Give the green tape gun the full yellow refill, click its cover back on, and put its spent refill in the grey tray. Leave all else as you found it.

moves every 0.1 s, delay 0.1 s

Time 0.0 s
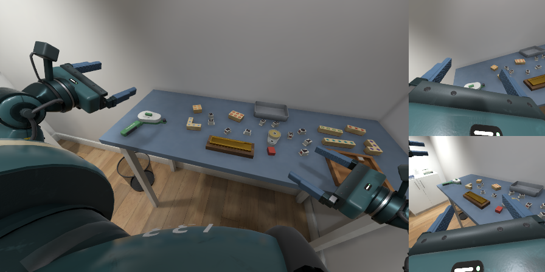C544 R566580310442514581580488559110e575615208 L441545356538514591580544460110e409603272

hold
R500497500 L500497500
R500491500e500491500 L500491500e500491500
R500483500e500482499 L500483500e501483499
R500476500e500477500 L500476500e500476500
R500473500e502477502 L500473500e497474504
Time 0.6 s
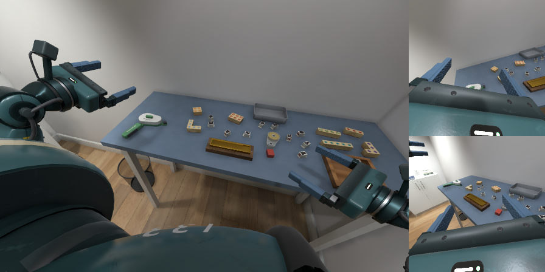C544 R566579310442514581580488559110e576615209 L441545356538514591580544460110e409603272

R500474500e502477502 L500474500e497475504
R500477500e501478501 L500477500e499477502
R500479500e500479500 L500479500e501479499
R500481500e498479499 L500481500e502480497
R500486500e496480497 L500487500e505484493
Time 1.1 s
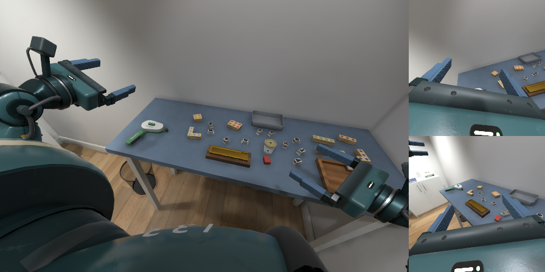C544 R566578310442514581580488559110e576615209 L441544356538514591580544460110e408603273

L500494500
hold
hold
hold
hold
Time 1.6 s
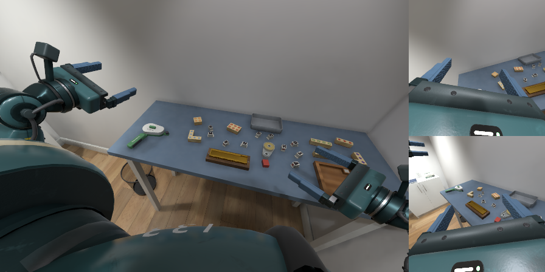C544 R566580310442514581580488559110e575615208 L441545357538514591580544460110e409604272

B500500501
B503502507
B507506519
B512510533
B516514545
B520518556
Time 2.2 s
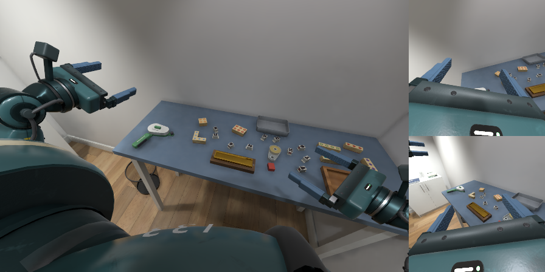C544 R566579310442514581580488559110e575615211 L441545356538514591580544460110e408604271

B523521565
B525523572
B526524576
B527525579
B527526579
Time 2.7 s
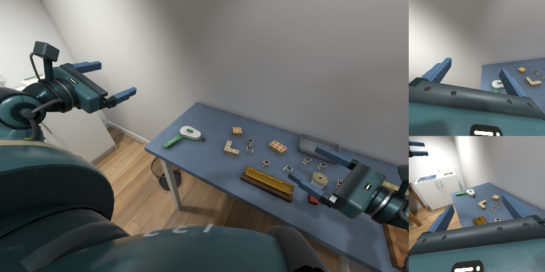C544 R566580310442514581580488559110e575615212 L441545356538514591580544460110e407603271

B526525578
B525523573
B523521566
B520518557
B517515548
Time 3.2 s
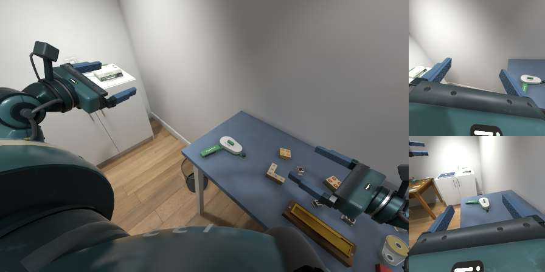C544 R566580310442514580580488559110e575615211 L441545356538514591580544460110e408603271

B513511536
B508507522
B503503510
hold
hold
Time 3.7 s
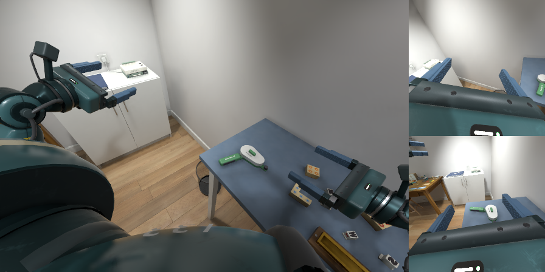C544 R566580310442514581580488559110e575615208 L441545356538514591580544460110e409603272

hold
hold
hold
hold
R497508509497500498460 L504505513498501500460
R494516519493500496460 L509510527496503500460
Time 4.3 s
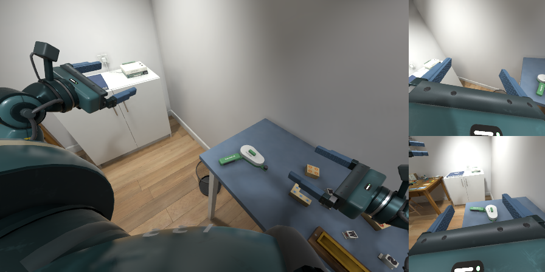C544 R566580311442514581580488559110e575615209 L441545357538514591580544460110e409603273

R492524531489501495460 L514515541494504500460
R490529536487501494460 L518518547492505500460
R489532539486501493460 L523520548492506500466
R489533539486501492460e500494537 L526522547491506500500
R488533539486501492464 L531524542491506501500
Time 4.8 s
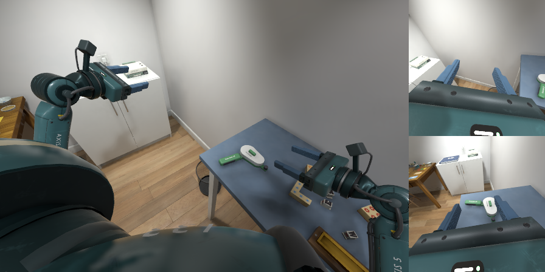C544 R562594328446536576580492560068e578613225 L450554379546525585576538448067e406596288

R488533539485501492500 L536525536490506501500
R489533539485502492500 L543527526490507501500
R490532538486502492500 L548528515490507501500
R489531537486501493500 L552529502491506501500e521503518
R490529535486501493500 L553528492492506501500e524508513
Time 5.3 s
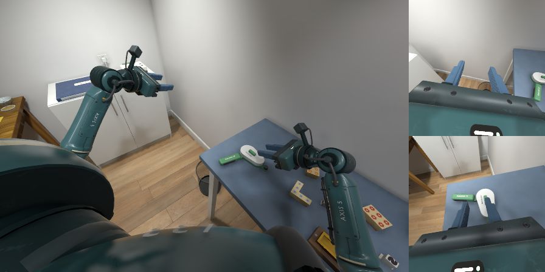C544 R556610348454561565580497560036e577606245 L471567393554540574569529433055e412591302

R492524528489501494500 L553528486492506502500e524509510
R494517520492501496500 L551529483491506502500e523509508
R497509510496501498500 L548530480491506502500e523509505
L546531477491507502500e522510503
L544532474491507503500e521511501
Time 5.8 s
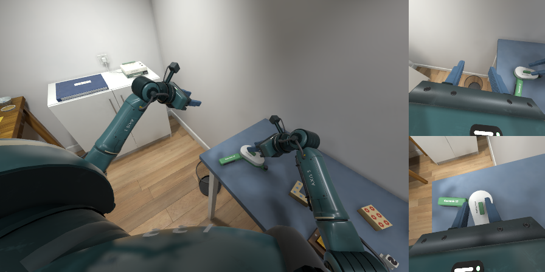C544 R553620359460573555581500559036e574599256 L497583385560553560561520423055e424596305

L542534472491507503500e520511499
L539536471491506504500e519511496
L536538470491506504500e519511494
L534539469491507504500
L533541469491507504500
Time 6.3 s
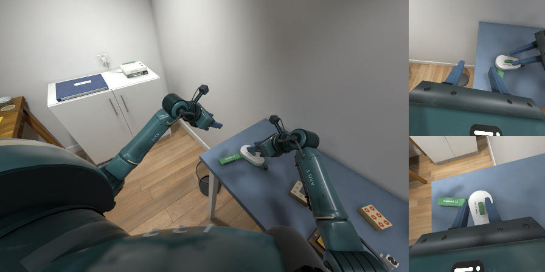C544 R553620359460573555581500558036e574600256 L518601370562565544550510414055e434602303

L531541470491507505500
L528540471492507505500
L522533476494505504500
L516525481495504503500
L508513490
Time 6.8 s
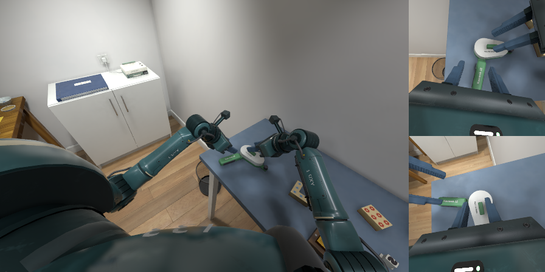C544 R553620359460573555581500558036e574600256 L532621356561575528540502408055e441606300

L503504497
L500500500
hold
hold
R503506501 L507509503
R505512501 L514518505499500500500
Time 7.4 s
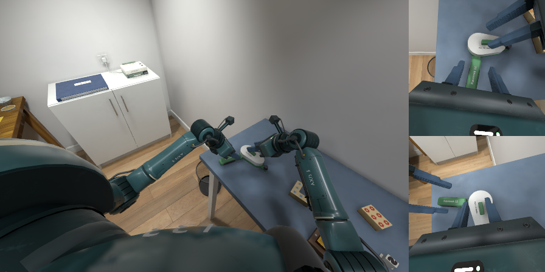C544 R553620359460573555581500558036e574600256 L534623355560575526539500408055e443606300

R505515501 L513521503
R502513500 L505519501e505504493
R500511499 L500515500
R499509499 L499512500
R500507500 L500509500
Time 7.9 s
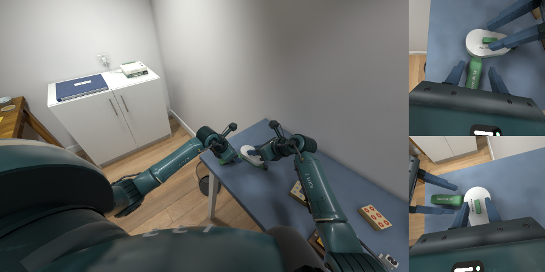C544 R555626359460573555581500558036e574600255 L538632356560576525539500408055e446608298

R500504501 L500506500
hold
hold
hold
R500500500500500500464 L500500500500500500460
L500500500500500500460
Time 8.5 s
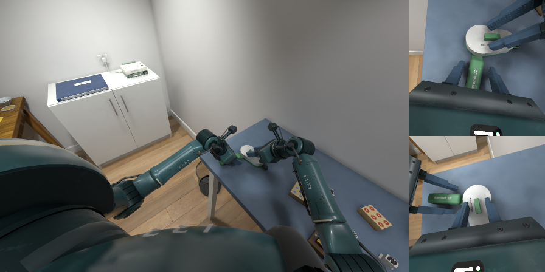C544 R555628359460573555581500558036e574600255 L538635356560576525539500408055e446608298

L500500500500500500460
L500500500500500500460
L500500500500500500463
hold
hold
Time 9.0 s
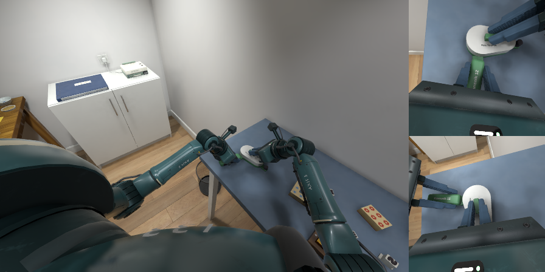C544 R555628359460573555581500558011e574601255 L538635356560576525539500408029e446608298

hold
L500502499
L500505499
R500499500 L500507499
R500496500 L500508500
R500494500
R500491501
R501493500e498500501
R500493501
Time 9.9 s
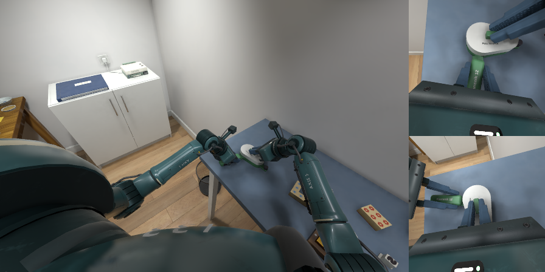C544 R555625360460573556581500558011e574600255 L538635356561575525539500408029e446608298

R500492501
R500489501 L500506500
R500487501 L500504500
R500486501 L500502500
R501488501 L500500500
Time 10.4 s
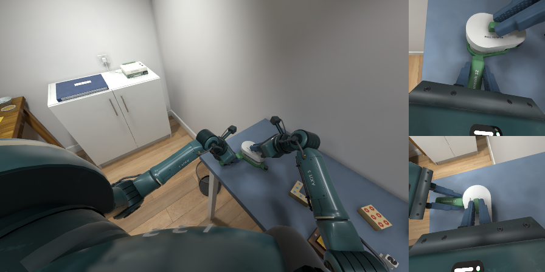C544 R555619359460573555581500558011e575599256 L538635356561575525539500408029e445608298

R501493500
hold
hold
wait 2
R512502499 L500500500500500500521
R525503497
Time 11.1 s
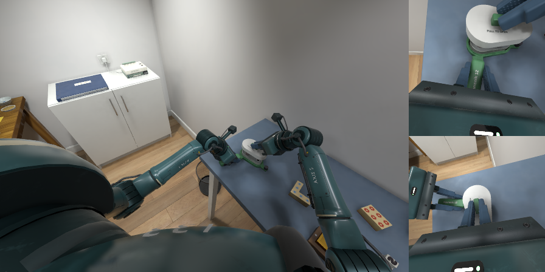C544 R555617359460573555581500559011e576599256 L538635356561575525539500408029e445608298

R540503496
R546504495500501500500e518497495 L500498500
R547509496e516497495 L500489500
R540515496e513497496 L499478499500500500512
R527524497500500499500 L496468496
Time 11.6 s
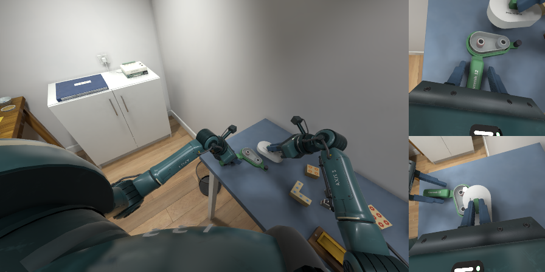C544 R576620357460573556582500558011e584597254 L538631356561575525539500408055e445607299

R512530498 L491465491
R503524499 L483468482500500501500
R501512500 L477475476
R500503500 L479483477499500501500e483502492
R500502499500500500515 L485488483
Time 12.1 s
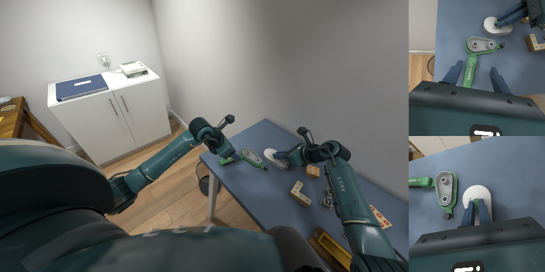C544 R581630357461573556582500558011e585597253 L530616348560576526539500408062e438606298

L492494492
L497499497
hold
hold
hold
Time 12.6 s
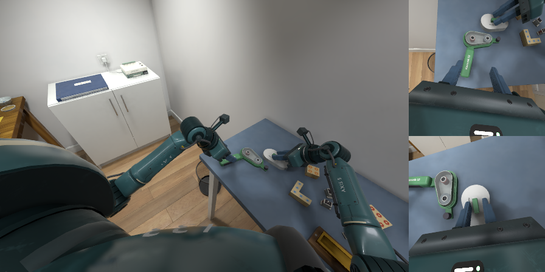C544 R581630356461573556582500558026e585598253 L527614344559576525539500408062e436606297

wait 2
R499489501
R496479502500500500532
R484474505
R469480507e487500508
R457486510e480501510
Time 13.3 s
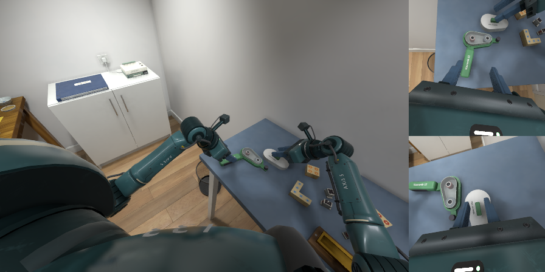C544 R577623358461573556582500558042e583597255 L527614344559576525539500408062e436606298

R453492512e478501511
R452495512e478500511
R455497511e478499510
R468505507
R483512503
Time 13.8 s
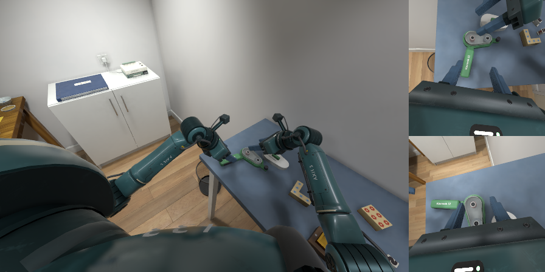C544 R554620363461573556581500558058e572597259 L527614344560576525539500408062e436606297

R495511501
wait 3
R500500500
hold
hold
R500509499500499500500
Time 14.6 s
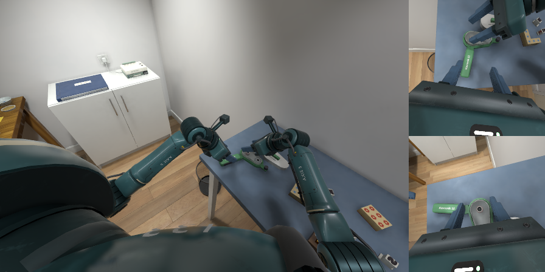C544 R551623364461573556582500558058e571598259 L527614344559576525539500408062e436606297

R501517499500498500500
R501519499
R501514499
R500510499
R500507500
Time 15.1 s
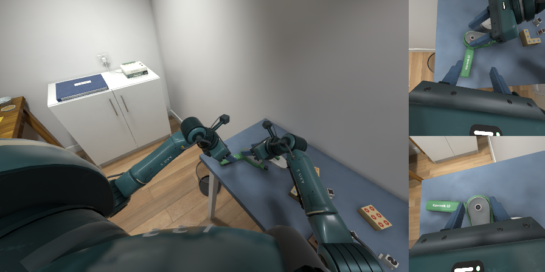C544 R551630363460573555581500559058e571598258 L527614344559576525539500408062e436606297

hold
hold
hold
R500500500500500500460
R500500500500500500460
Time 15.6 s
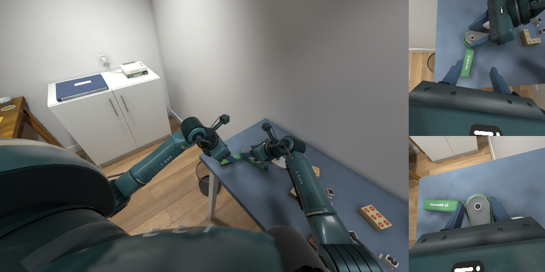C544 R551631364460573555581500559056e571598258 L527614344559576525539500408062e436606297

R500500500500500500460
R500500500500500500490
R500499500500500500490
R500497500500500500490
R500493500
